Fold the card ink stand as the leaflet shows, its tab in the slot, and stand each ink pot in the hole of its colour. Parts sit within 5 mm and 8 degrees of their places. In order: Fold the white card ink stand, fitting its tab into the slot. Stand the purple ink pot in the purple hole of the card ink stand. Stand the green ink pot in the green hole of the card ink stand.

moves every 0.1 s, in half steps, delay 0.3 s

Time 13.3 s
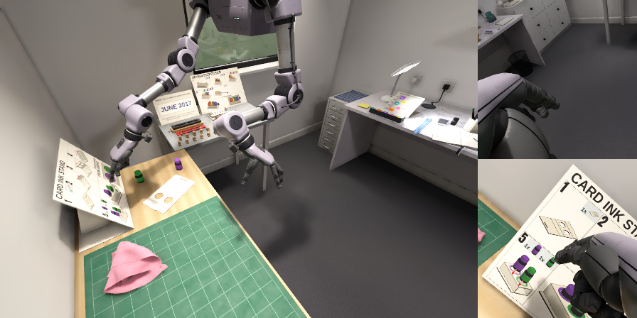C537 R388634410500600500419500441000t536590599i527613620m505539568r489537560l473536556e436554496 L514626380495597476400495503096t515512623i526395624m505394625r484394622l460398603e545578453

Rt498496499 Lm500533494r502520501l502508504
Rt499497499 Lm500555473r504552487l508536505
Li500501500m500551457r505562457l512560485
Lm500528461r503542447l510553458
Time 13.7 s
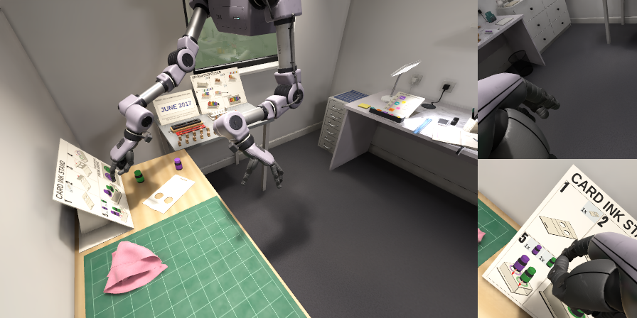C537 R388634410500600500419500441000t533580595i526610621m505540564r489538559l473536555e436554496 L514626380495597476400495503092t515512623i526395624m505416623r485406623l461403606e545578453

Lm500509478r500514460l505527455
Lm500503491
Lm500501494r500500495l500499490
R498500501 L499498498t500499500i499506501m500500496r500500498l500499495
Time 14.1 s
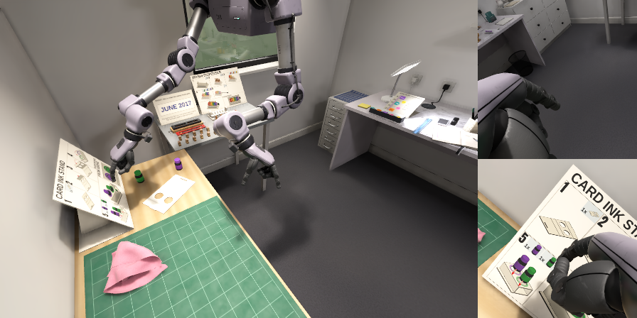C537 R388634410500600500419500441000t533578594i526610621m505540564r489538559l473536555e436554496 L514626380495597476400495503071t515512623i526396624m505456579r489460569l473463566e545578453

R485504513501506506500 L492492484492506500500t500495501i499509501
R464510529503514515500 L484482465481512502500t500492501i499511501l500500499
R432510552504524526500 L469464441467524502500t500490501i499511499
R404506568501530537500 L453444421454534502500t500489501i499511494
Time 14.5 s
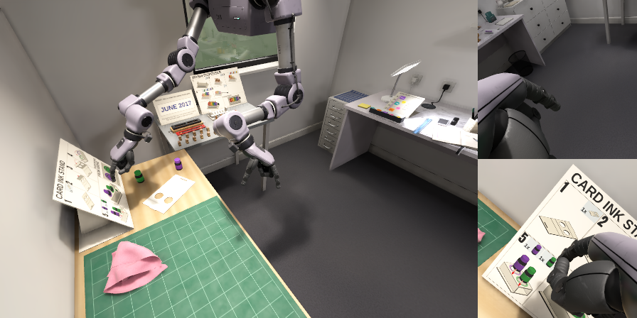C537 R386634411498600500419499442000t533578594i526610621m505540564r489538559l473536555e436554496 L513625379494596474400495505066t515510623i525401625m505457574r489460566l473462560e545578453

R390492573495530546500 L441432418449538498500t500490496i499511489
R391476569490526551500 L437426428450540494500t500489491i499509486
R391458562485518556500 L432418439451542490500t500489487i499509490
R394444557480510557500 L426414448451544488500t500490487i499509495
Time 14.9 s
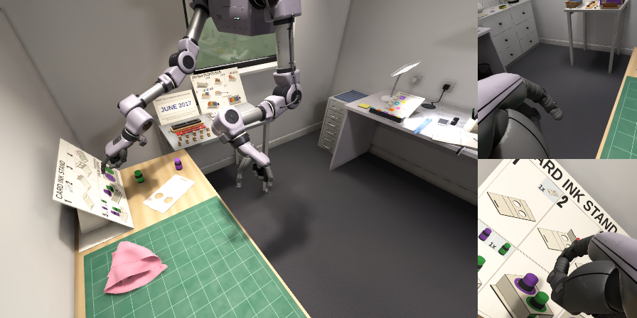C537 R368635424475597502412478458000t533578594i526610621m505540564r489538559l473536555e436557499 L504614364486585450404499527045t515497624i524417620m505457574r489460566l473462560e543578452

R407432546479498555500 L421416461454546487500t500490492i499510499
R419422540479490555500 L418418472457546484500t500490496i499505499
R429410541479488553500 L413418486458546480500t500495499i500504499
R441404541482488549500 L411422495458546478500t501492498i499510496m500500498r500500498l500500498
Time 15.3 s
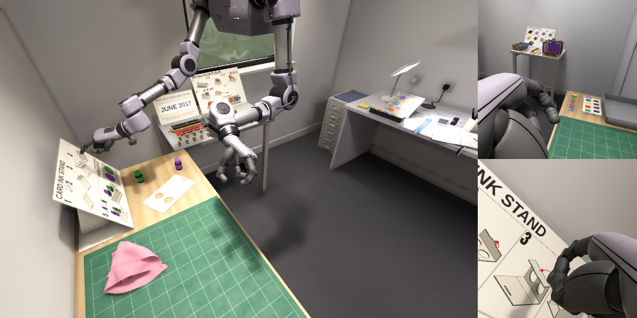C537 R342621436437577491428437471000t533578594i526610621m505540564r489538558l473536555e437561504 L486594351471565429420524555023t515482609i523430610m505457574r489460566l473462560e540579452

R454400536485484548500 L408430507461546474500t500499500i500501500m500499500r500500499l500500499
R469396526485478546500 L406436517461546472500t500498500r500500501l500500501
R487398511489470538500 L408448525464544471500t500498499i500501500m500500501r500500501l500500501
R503404503494466535500 L406456533465544467500t500499500i500498501
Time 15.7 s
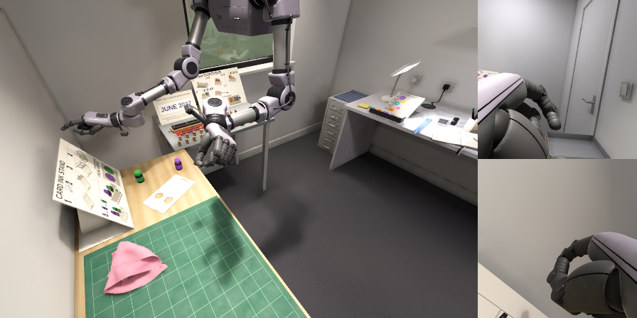C537 R330601443417549475457414474000t533578594i526610621m505540564r489538558l473536555e438565510 L467578350458550425446553566014t516475608i523436608m505456574r489460565l473462558e537579452

R518414492499462531500 L406468541466544463500
R531428483503460523500 L409478546468542464500
R544442478508458516500 L407494552470544462500
R554458474514458511500 L409506556476546463500
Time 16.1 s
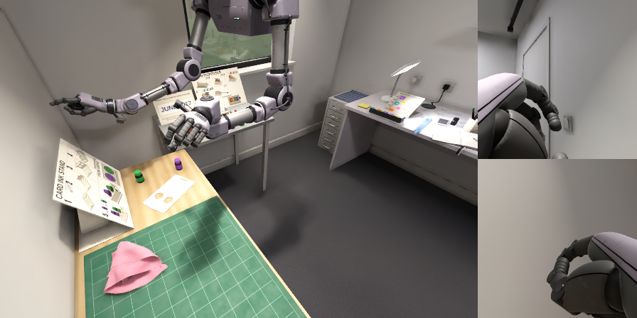C537 R331581442417530453484406469000t533578594i526610621m505540564r489538558l473536555e439568515 L447569358447544427483578560014t516474608i523433609m505456574r489460566l473462560e535579451

R561476469521458507500 L409522565487552466500
R567492469524460504500 L409532571501558471500
R584502466526454502500 L416538579509562478500
R601512464527448500500 L424540585513564478500
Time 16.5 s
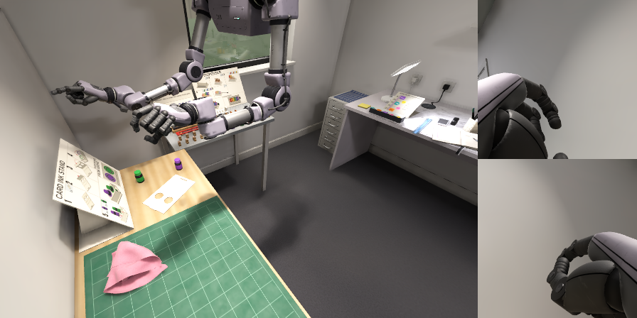C537 R341573437429530437500410457000t533578594i526610621m505540564r489538558l473536555e440571520 L430570369438547437517586548015t516474608i523432610m505457574r489460566l473462560e532579451

R615528468530444497500 L439542592513562478500
R619544477532444493500 L451540593510560476500
R617560491538446488500 L467552589497554469500
R612572504543448483500 L479562579486550462500
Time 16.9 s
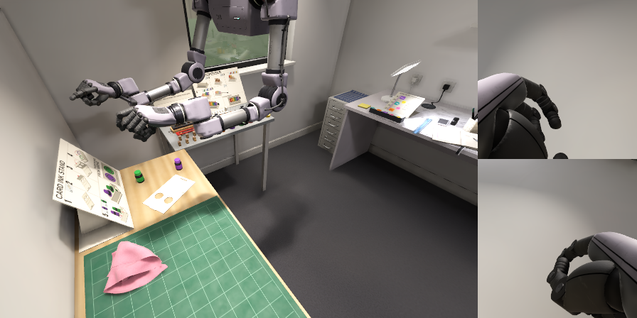C537 R362576429452544424517420443000t533578594i526610621m505540564r489538558l473536555e441573526 L413579387427562470549577540015t516474608i523432610m505457574r489460566l473462560e529579450

R602582520546456480500 L493572566479544458500
R595588533553460478500 L502578554474540453500
R585586549555466476500 L514582544474536453500
R578588562559470475500 L524584539475536449500
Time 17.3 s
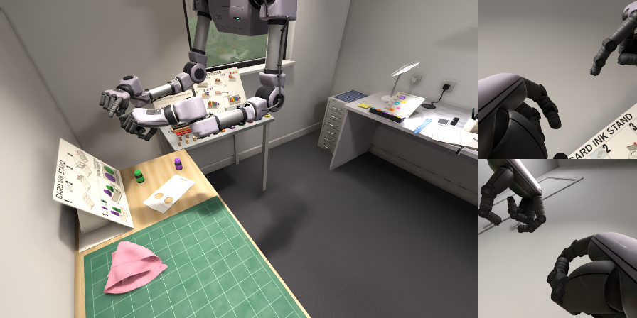C537 R386592430484570430531436429000t533578594i526610621m505540564r489538558l473536555e443575531 L409592405439578488577562512015t516474608i523432610m505457574r489460566l473462559e526579449

R569584574563478476500 L536586531478534447500
R558574575561484477500 L541578520479530450500
R542556565549488483500 L538562513485524459500
R526534545534492487500 L527540506492514471500
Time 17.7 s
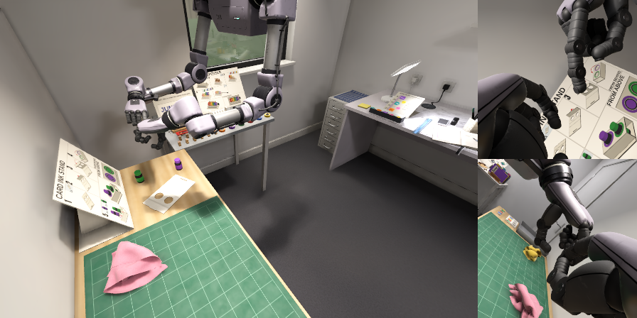C537 R403610443508593463538463415000t533578594i526610621m505540564r489538558l473536555e443576534 L414610413466593484593531481015t516474608i523432610m505457574r489460566l473462560e523579448

R513514524520496494500 L514520501495508485500
R504504507 L504504501
hold
R500500500500500498500
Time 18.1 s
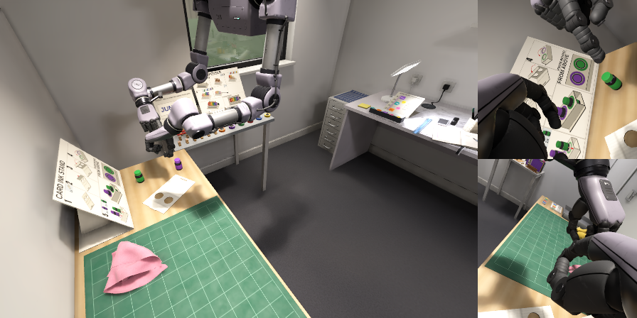C537 R410619454518598489540483410000t533578594i526610621m505540564r489538558l473536555e443576535 L421620414484596479594509468015t516474608i523432610m505457574r489460566l473462560e522578448

hold
B500499501
B501495508
B502487522
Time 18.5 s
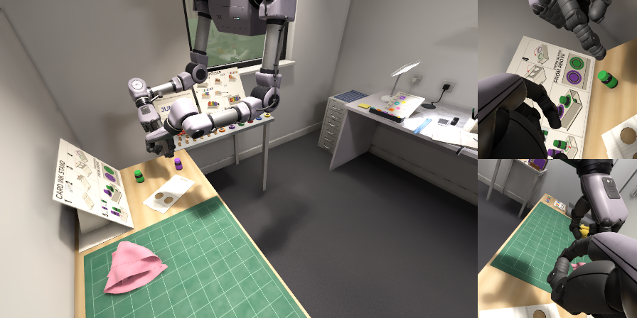C537 R410619454518598490540483410000t533578594i526610621m505540564r489538558l473536555e443576535 L421620414484597479594508468015t516474608i523432610m505457574r489460566l473462559e522578448

B503478538
B504469552
B506463563
B507458570
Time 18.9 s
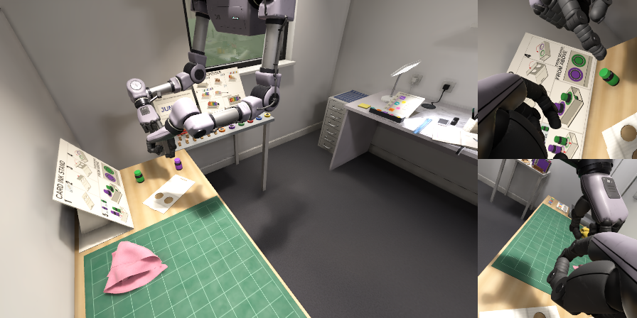C537 R410619452519598491546483413000t533578594i526610621m505540564r489538558l473536555e438576535 L423620413486597478596508473015t516474608i523432610m505457574r489460566l473462559e522578452

B508455575
B508456574
B507460568
B506464562
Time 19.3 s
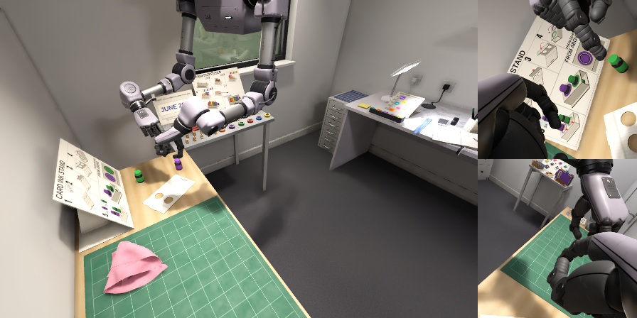C537 R411619446520598495562484423000t533578594i526610621m505540564r489538558l473536555e422576533 L432620410490597476599508493015t516474608i523432610m505457574r489460566l473462559e521578468

B505472549
B503479535
L500500498 B501489519
hold
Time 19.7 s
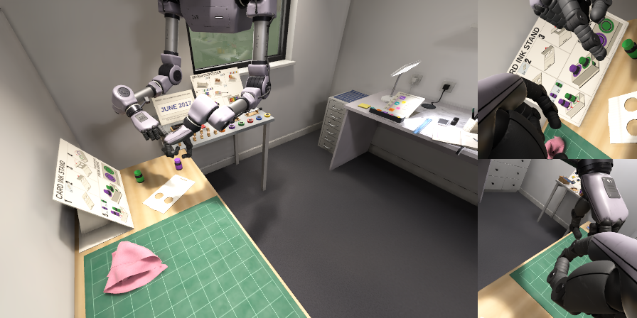C537 R413619440521598499576484437000t533578594i526610621m505540564r489538558l473536555e409576528 L440620409495597475599509512015t516474608i523432610m505457574r489460566l473462559e517578482

hold
hold
hold
hold
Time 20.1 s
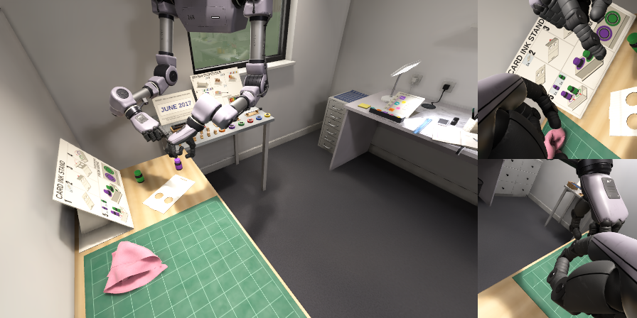C537 R414619440521598499577483438000t533578594i526610621m505540564r489538558l473536555e406576527 L441620409496597474599508514015t516474608i523432610m505457574r489460566l473462559e516578485

hold
R493484513498508500500 L489492502500506500500
R485466527498516501500 L478484505500514500500
R476450542495522503500 L465474508500524500500
R473442545494526501500 L456468510500530500500
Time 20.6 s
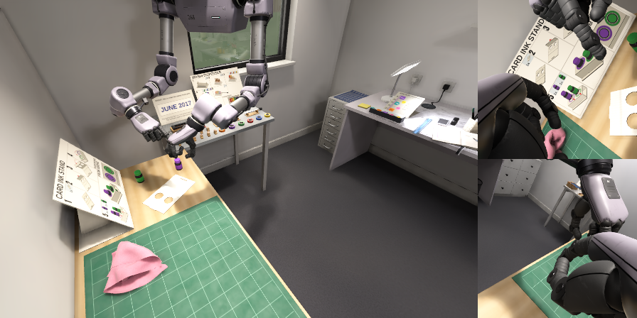C537 R413618440521598498575483437000t533578594i526610621m505540564r489538558l473536555e406576529 L441619409495597474599508512015t516474608i523432610m505457574r489460566l473462559e515578484

R478448542494524501500 L450464511500532500500
R482462531496518501500 L448464512500534500500
R492480515 L453464509500532500500
R497492503 L455464508500530500500
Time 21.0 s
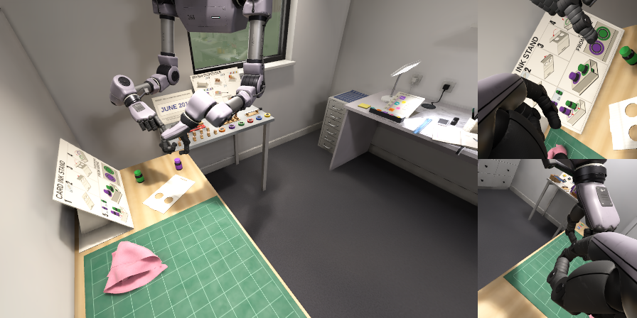C537 R409608448519598492565481426000t533578594i526610621m505540564r489538558l473536555e404578543 L433614411491596475600508496015t516474608i523432610m505457574r489460566l473462559e508577480

R500498500500500498500 L463472508502524500500
R500500500 L474480506502518500500
L487490503
hold
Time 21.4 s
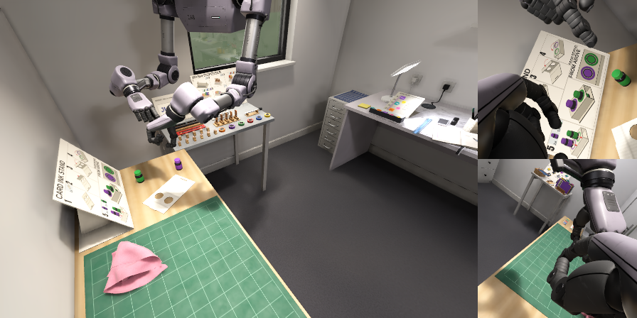C537 R407604451518598490561481423000t533578594i526610621m505540564r489538558l473536555e403578546 L423606413486596478596508473015t516474608i523432610m505457574r489460566l473462559e499574475

L500500500500500500500
hold
L500500500
R500504500 L500504500
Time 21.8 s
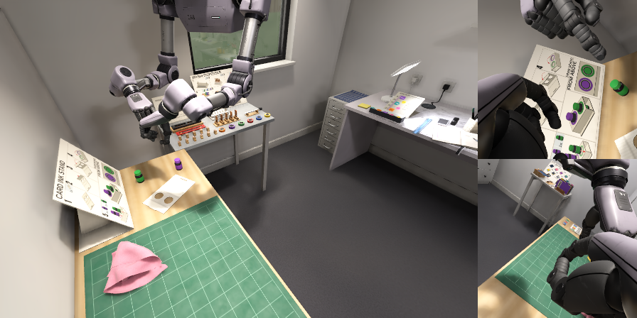C537 R407604451518598490561480423000t533578594i526610621m505540564r489538558l473536555e403578546 L421605414484596479594508468015t516474608i523432610m505457574r489460566l473462559e498573474

R500512500e500512500 L500512500e500512500
R500522500e500524500 L500522500e500524500
R500532502e500536500 L501532502e500534500
R500540500e500540500 L500538500e500540500
R500548500e502544500 L500548500e500544500
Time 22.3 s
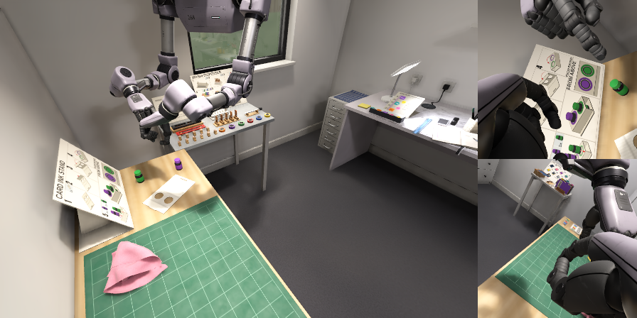C537 R407606451518598490561480423000t533578594i526610621m505540564r489538558l473536555e403581546 L421606414484596479594508468015t516474608i523432610m505457574r489460566l473462559e498576474

R500552500e502544500 L500552500e500544500
R500552500e502544500 L500552500e500544500
R502548500e502544500 L500548500e500544500
R500544500e502544500 L500544500e500544500
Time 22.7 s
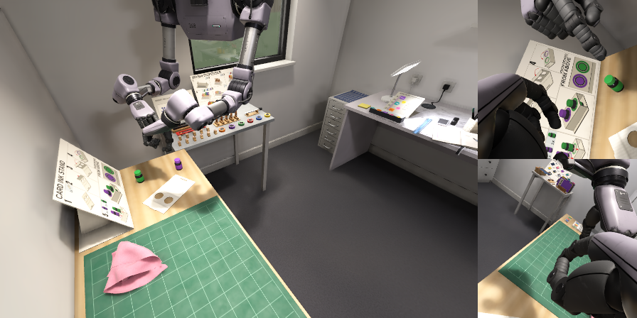C537 R407615451518598490561480423000t533578594i526610621m505540564r489538558l473536555e403589546 L421615414484596479594508468015t516474608i523432610m505457574r489460566l473462559e498584474

R500542500e500544500 L500544500e500544500
R500544500e500544500 L500544500e500544500
R500542500e500544500 L500542500e500544500
R500542500e500544500 L500542500e500542500
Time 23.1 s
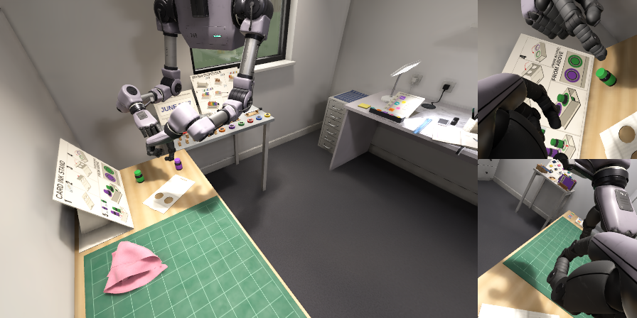C537 R407625451518598490561480423000t533578594i526610621m505540564r489538558l473536555e403599546 L421626414484596479594508468015t516474608i523432610m505457574r489460566l473462559e498594474

R500542500e500542500 L500542500e500542500
R500542500e500542500 L500540500e500542500
R500542500e500542500 L500542500e500542500
R500542500e500544500 L500544500e500544500
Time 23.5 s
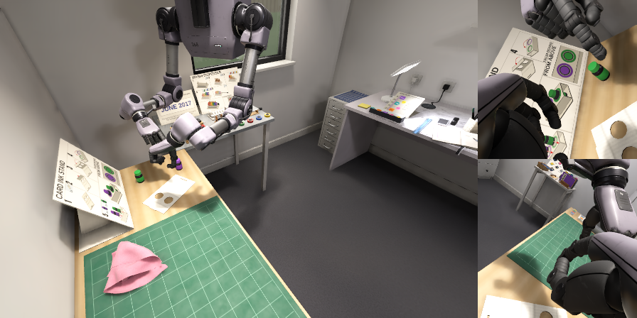C537 R407635451518598490561480423000t533578594i526610621m505540564r489538558l473536555e403608546 L421636414484596479594508468015t516474608i523432610m505457574r489460566l473462559e498603474

R500544500e500544500 L500544500e500544500
R500540500e500542500 L500540500e500542500
R500544500e500542500 L500542500e500542500
R500540500e500542500 L500540500e500542500
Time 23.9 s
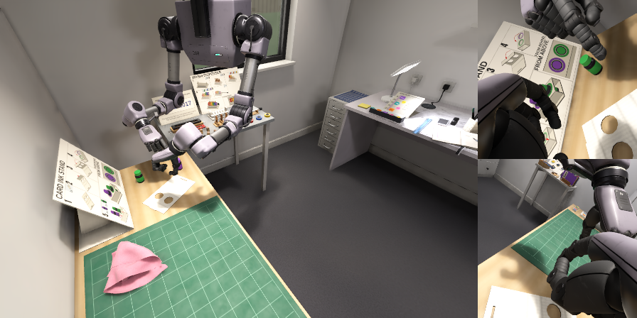C537 R407643451518598490561480423000t533578594i526610621m505540564r489538558l473536555e403617546 L421644414484596479594508468015t516474608i523432610m505457574r489460566l473462559e498612474

R500542500e500542500 L500542500e500542500
R500540500e500542500 L500542500e500542500
R500544500e500542500 L500544500e500542500
R500542500e500542500 L500540500e500542500
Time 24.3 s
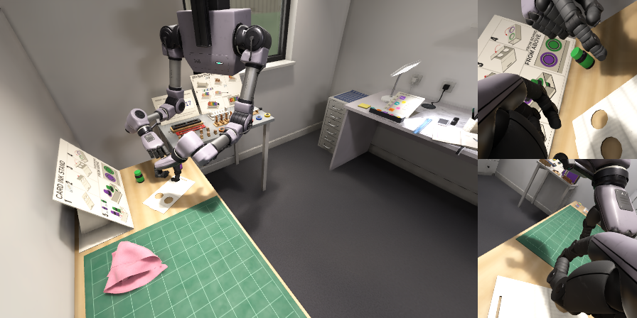C537 R407652451518598490561480423000t533578594i526610621m505540564r489538558l473536555e403626546 L421652414484596479594508468015t516474608i523432610m505457574r489460566l473462559e498620474

R500544500e500544500 L500542500e500544500
R500542500e500544500 L500542500e500544500
R500544500e500544500 L500546500e500544500
R500540500e500544500 L500542500e500542500
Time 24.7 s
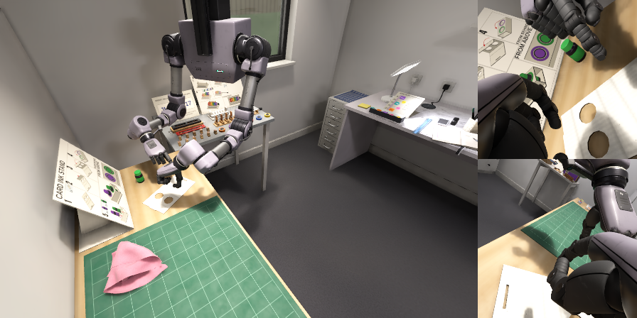C537 R407661451518598490561480423000t533578594i526610621m505540564r489538558l473536555e403635546 L421661414484596479594508468015t516474608i523432610m505457574r489460566l473462559e498629474

R500534500e498542500 L500534500e499542498
R500526500e497538497 L500524500e499536498
R500516500e499524498 L500516500e498522500
hold
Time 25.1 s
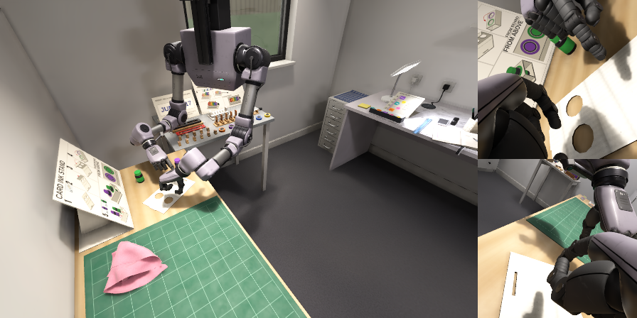C537 R407670451518598490561480423000t533578594i526610621m505540564r489538558l473536555e403644546 L421670414484596479594508468015t516474608i523432610m505457574r489460566l473462559e498638474

hold
hold
hold
R505520497 L495518495
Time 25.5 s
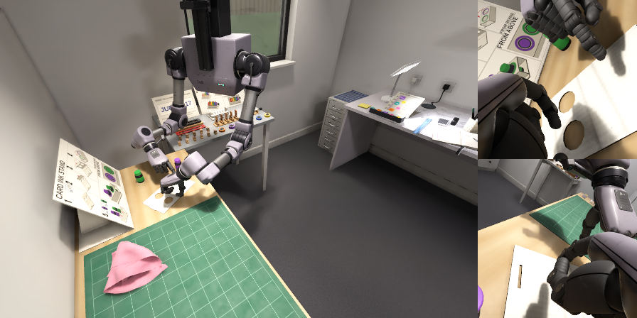C537 R407672451518598490561480423000t533578594i526610621m505540564r489538558l473536555e403647546 L421673414484596479594508468015t516474608i523432610m505457574r489460566l473462559e498641474

R510536492 L490534489i500501500
R514542491 L488540489
R512538493500500502500 L490536489
R507534497 L495530495
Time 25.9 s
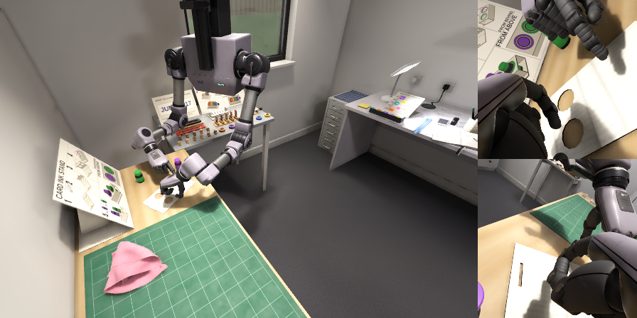C537 R408676450519598490561481423000t533578594i526610621m505540564r489538558l473536555e405647546 L420676413484597479594508468015t516474608i523432610m505457574r489460566l473462559e497641473

R502528499 L499524498
R500522500
R500520500 L500504500
R500514500i500498501
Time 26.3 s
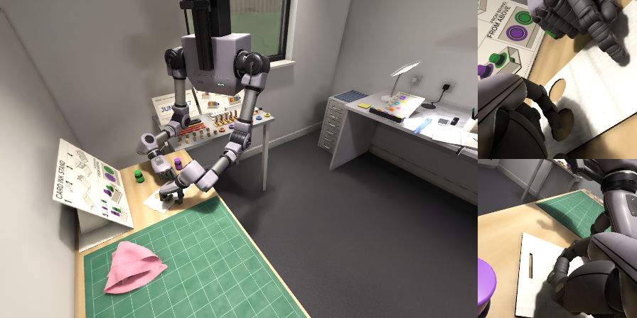C537 R410683449518598490561481423000t533578594i526610621m505540564r489538558l473536555e408647545 L418682411484597479594509468015t516475608i523433610m505457574r489460566l473462559e496640472

Ri500498501
hold
hold
Ri500497502
